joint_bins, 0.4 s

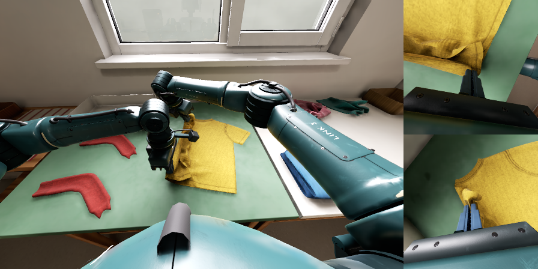R joints 90 -3 -92 55 -115 92 -81, 607 -11 78, 33 -28 -90, -66 -75 0, 4. L joints 83 28 -86 114 86 -93 -15, 372 58 51, -1 0 -100, -98 19 1, 2. Torso joints 283. Base. Head -8 43. Camera 111 -11 436, 73 -10 -68, -14 -99 0

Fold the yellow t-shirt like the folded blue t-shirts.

124 151 129 153 131 128 138 12 127 119 127 124 126 129 126 12 128 128 128 128 128 128
